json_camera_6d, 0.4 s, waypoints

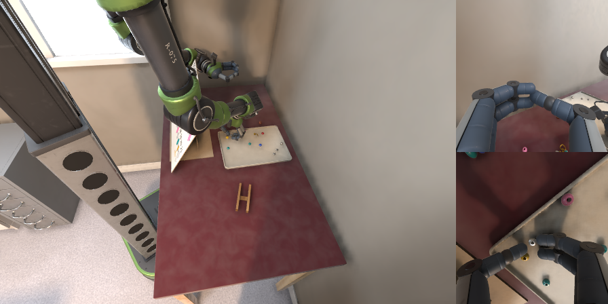R 15 -74 1009, -6 62 78, 92 34 -21, 13, tips 0 -15 129, 12 15 130, -12 15 130. L 51 -370 987, 97 18 -18, -24 85 -46, 0, tips 0 5 129, 12 -4 130, -12 -4 130. Base. Camera 732, 2 -64 -77
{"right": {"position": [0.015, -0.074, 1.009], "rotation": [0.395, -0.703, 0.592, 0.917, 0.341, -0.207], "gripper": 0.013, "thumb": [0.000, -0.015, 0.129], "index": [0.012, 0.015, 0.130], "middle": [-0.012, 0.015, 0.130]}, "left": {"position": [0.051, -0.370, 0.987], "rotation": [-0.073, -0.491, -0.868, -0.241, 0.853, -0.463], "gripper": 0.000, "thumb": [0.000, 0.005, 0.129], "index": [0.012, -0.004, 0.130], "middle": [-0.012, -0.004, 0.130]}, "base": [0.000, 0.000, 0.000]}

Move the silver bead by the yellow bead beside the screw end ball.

{"right": {"position": [0.015, -0.073, 1.010], "rotation": [0.395, -0.702, 0.593, 0.917, 0.339, -0.210], "gripper": 0.000, "thumb": [0.000, -0.010, 0.130], "index": [0.012, 0.007, 0.130], "middle": [-0.012, 0.007, 0.130]}, "left": {"position": [0.051, -0.371, 0.987], "rotation": [-0.073, -0.491, -0.868, -0.241, 0.853, -0.463], "gripper": 0.000, "thumb": [0.000, 0.004, 0.128], "index": [0.012, -0.003, 0.129], "middle": [-0.012, -0.003, 0.130]}, "base": [0.000, 0.000, 0.000]}
